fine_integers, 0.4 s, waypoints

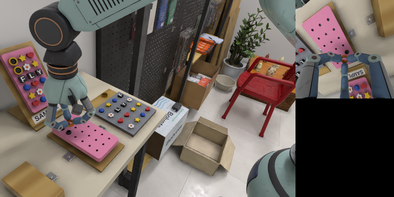R 454 394 63, -1 0 -100, 65 76 -1, 15, tips 0 -16 133, 13 7 133, -13 7 133. Base. Camera 71 549 464, 52 -60 -60, -67 -73 15
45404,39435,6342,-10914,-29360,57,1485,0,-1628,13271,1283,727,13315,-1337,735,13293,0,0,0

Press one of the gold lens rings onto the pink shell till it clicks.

44842,40288,6124,-11323,-29202,32,0,0,-861,12762,163,78,12410,-142,86,12470,21,65,0
